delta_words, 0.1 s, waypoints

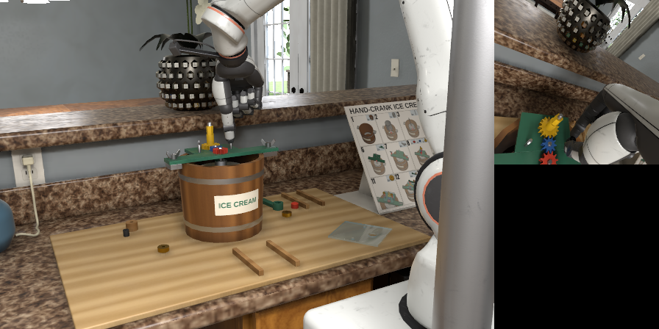R -43 198 1131, 2 100 3, 7 -3 100, 0, tips 23 53 177, 23 82 179, 9 64 89, -14 61 80, -32 60 72. Base. Camera 430, -1 24 97, 100 3 0

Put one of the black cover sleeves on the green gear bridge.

R down 3 tipnear 1 tipleft 1t499512496i502488495m500500500r500500499l501500500 B500500500
